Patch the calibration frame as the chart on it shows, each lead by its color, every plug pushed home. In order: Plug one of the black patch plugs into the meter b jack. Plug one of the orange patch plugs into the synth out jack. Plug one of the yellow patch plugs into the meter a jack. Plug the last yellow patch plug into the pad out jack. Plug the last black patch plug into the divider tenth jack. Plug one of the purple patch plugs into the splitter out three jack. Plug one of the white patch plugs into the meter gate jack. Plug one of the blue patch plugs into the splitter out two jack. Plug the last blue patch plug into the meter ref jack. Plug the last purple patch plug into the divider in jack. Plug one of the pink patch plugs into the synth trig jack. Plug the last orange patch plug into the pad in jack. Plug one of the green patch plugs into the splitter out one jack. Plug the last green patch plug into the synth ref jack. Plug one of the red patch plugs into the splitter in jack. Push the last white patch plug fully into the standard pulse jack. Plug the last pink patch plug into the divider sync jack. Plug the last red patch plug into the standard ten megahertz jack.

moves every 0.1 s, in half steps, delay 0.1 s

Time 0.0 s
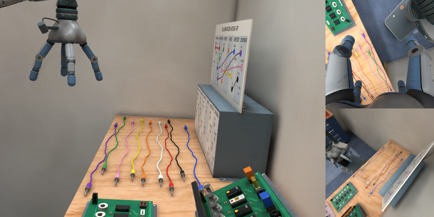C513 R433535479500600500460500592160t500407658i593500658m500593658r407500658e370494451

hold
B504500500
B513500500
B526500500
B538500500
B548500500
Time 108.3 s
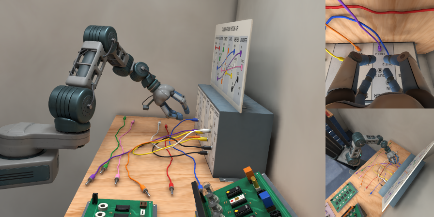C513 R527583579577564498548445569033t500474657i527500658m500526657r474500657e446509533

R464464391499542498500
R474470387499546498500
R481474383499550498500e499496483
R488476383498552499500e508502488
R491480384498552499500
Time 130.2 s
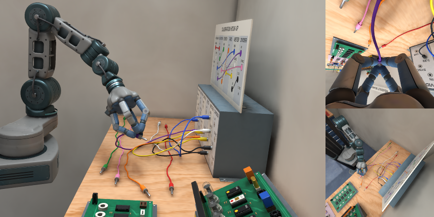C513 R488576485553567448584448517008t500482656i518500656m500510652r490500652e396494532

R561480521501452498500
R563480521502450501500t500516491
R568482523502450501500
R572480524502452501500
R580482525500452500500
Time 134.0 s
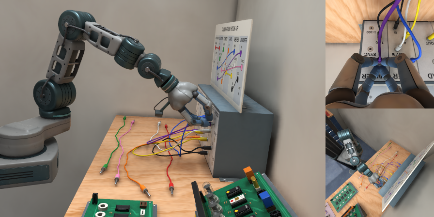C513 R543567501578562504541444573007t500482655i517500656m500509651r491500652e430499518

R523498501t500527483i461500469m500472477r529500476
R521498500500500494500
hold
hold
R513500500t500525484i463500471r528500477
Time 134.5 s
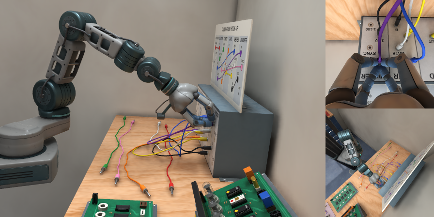C513 R545567501581558504538442572005t500484654i515500654m500508651r492500651e431499518

R506500500t500517490i472500481m500481486r519500486
R502500501t500502498i493500495m500501499r499500499
R498500499t500491503i509500503m500516506r484500506
R484496499t500489503i512500503m500517506r483500506
R466490502t500490503i513500503m500515505
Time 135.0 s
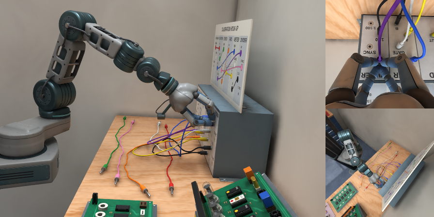C513 R545567501582557504537442572011t500481655i517500654m500512652r488500652e430499518

R448482505i510500502m500510503r488500503
R433476513499500502500t500499501i502500501m500503501r496500501
R417474525501498502500t500501500i498500500r499500500
R407476538501494504500r501500500
R402480554499488504500
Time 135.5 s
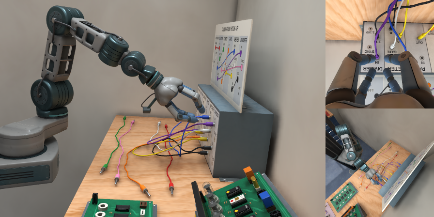C513 R530562504582558504537442573035t500472658i528500658m500527657r472500658e416495523

R404488567498482506500t500501500r501500500
R411496579500474506500
R419502586500468508500
R428508593498464508500
R432512598498460506500e456502505
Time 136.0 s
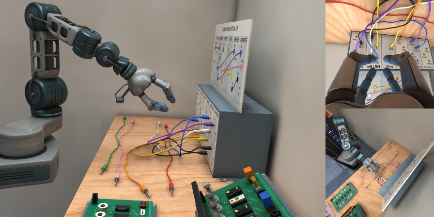C513 R506560522577561518526444579033t500474658i526500657m500527657r474500658e395494532

R439516603498458506500
R444520602498458506500
R453524605499456504500
R456526608499454504500
R459528607499454502500
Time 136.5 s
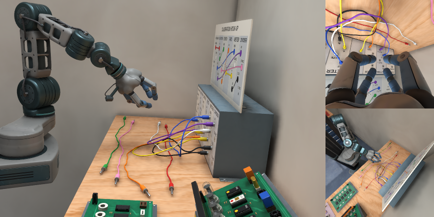C513 R490564549563565543498446584033t500474658i526500657m500527657r474500658e387494533

R461532607499454502500
R465536607499456502500
R469538608500456500500
R473540609502456501500
R475542608502458501500
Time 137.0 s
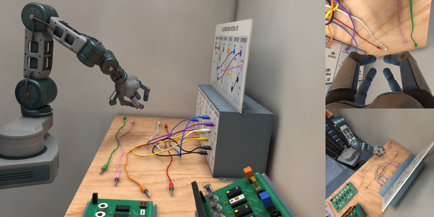C513 R479573578540566563465447577033t500474658i526500657m500527657r474500658e396494531

R478544606500460500500
R478548606500462500500
R481552603500466500500
R485554598502472499500
R489554584502482499500e548542542
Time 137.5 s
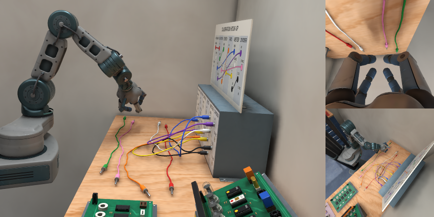C513 R472585607515566573440447560033t500474658i526500657m500527657r474500658e415499536

R492552567500490500500e538536539
R495548544e530526530
R501542525e523520522
R501524511e509514511
hold
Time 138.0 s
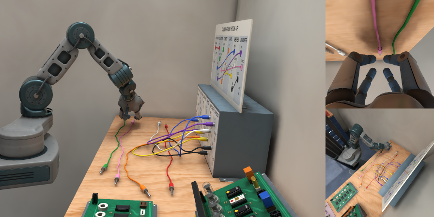C513 R470599622507566575435447554033t500474658i526500657m500527657r474500658e425507545

hold
hold
hold
R502518507502498501500
R504534514
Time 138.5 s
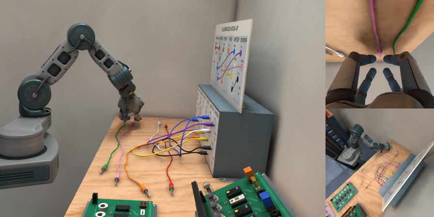C513 R470600623508566575435447554033t500474658i526500657m500527657r474500658e425508546

R504538514
R501528509501500498500
R499514504
R499508502
Ri502500501
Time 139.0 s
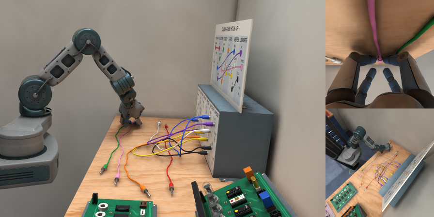C513 R470606625508565576434447553032t500476657i524500657m500527657r474500658e430512548

Rt500497501i503500501
Rt500496501i504500502
Rt500503501i498500501m500495500r505500500
hold
Rt500504501i497500501m500495500r505500500
Rt500499500i502500501m500495500r505500500
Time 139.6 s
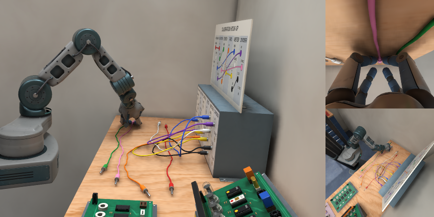C513 R470606625508565576434447553025t500479657i522500657m500523658r477500658e430512548

Rt500503498i496500498m500495497r506500497
Rt500510495i486500493m500486492r514500492
Rt500516492i477500488m500478487r522500487
Rt500514493i480500489m500484491r516500491
Rt500507497i488500495m500497499r503500499
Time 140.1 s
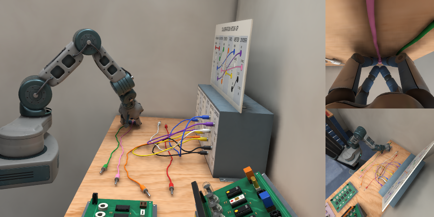C513 R470607626508565575434447553009t500482656i519500656m500510652r490500652e430512549

Rt500505498i492500496m500501501r499500501
hold
hold
R500496500t500506497i490500495m500498498r502500498
R500492500m500497498
R500482500t500507497
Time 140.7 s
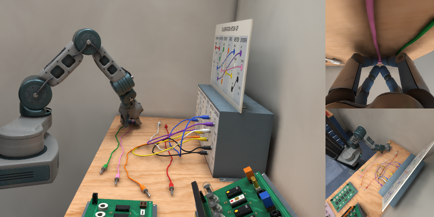C513 R470606626508565575434447553011t500481656i519500656m500512653r489500653e430512548

R501472498
R504458489500502500500r502500499
R507448477500506500500
R519448458498518501500
R533456445498532501500
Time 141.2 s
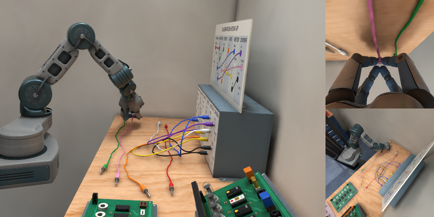C513 R471596622510565575436447555011t500481656i519500656m500511652r489500652e425507546

R542466440500542500500i488500494m500496498r504500498
R546474439500548500500t500510496i485500493m500494497r506500497
R547480441498550499500t500511494i482500491m500491495r509500495
R547484443498550499500t500513493i480500489m500489494r511500494
R547486443500550500500t500515492i477500487m500487492r513500492
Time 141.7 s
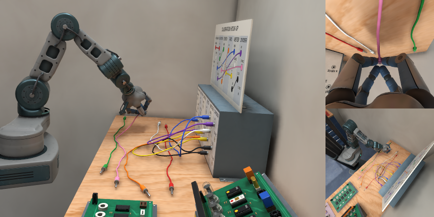C513 R483589606538566565463447576009t500482656i519500656m500510652r490500652e413500540

R549488444500550500500t500516491i475500485m500485490r515500490
R550492446498550501500
R554492447498550499500
R556494446500550500500
R557494444500550500500
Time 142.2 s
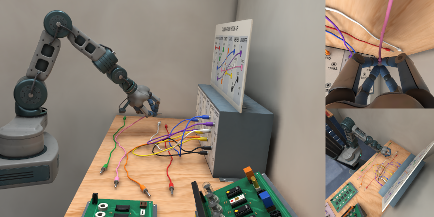C513 R497586591562567542500447585007t500483656i518500656m500509652r491500651e406498540

R563496444498550499500
R568498443498550499500
R577502440500548500500e539524524
R581502439500544500500
R580506445498534499500
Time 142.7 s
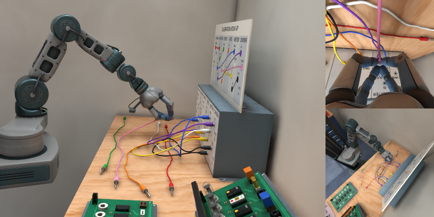C513 R516586575573567512536447576007t500483656i518500656m500509652r491500651e411501544

R576510456498520499500t500513493i478500487m500488493r512500493
R565510472500508500500t500511494i481500489m500491495r509500495
R548508486t500506498i490500495m500499500r501500500
R527506494501500498500t500505498r501500500
R509502499i490500495m500499499r501500499
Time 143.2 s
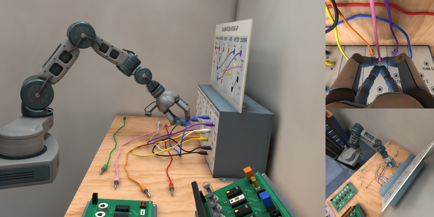C513 R532588566574567502546447571010t500482656i519500656m500511653r490500652e425507547

hold
hold
hold
R506500502499502502500
R512500502501506504500
R516502501
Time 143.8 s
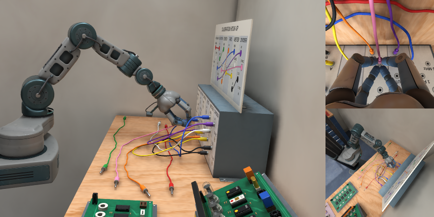C513 R533588567574567501546447571011t500481656i519500656m500511653r489500652e426507547

R517500499499502502500
R516500501
R516500501
hold
hold
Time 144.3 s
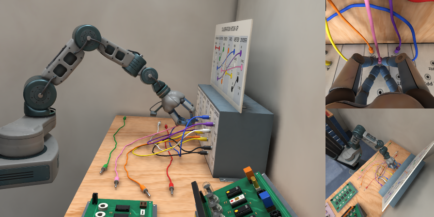C513 R537589567573568499549448570011t500481656i519500656m500511653r489500652e430509548

R500498500
hold
hold
R502500501
R506500500t500510495i484500492m500492496r508500496
R511500499501500498500t500512493i482500490m500490494r510500494
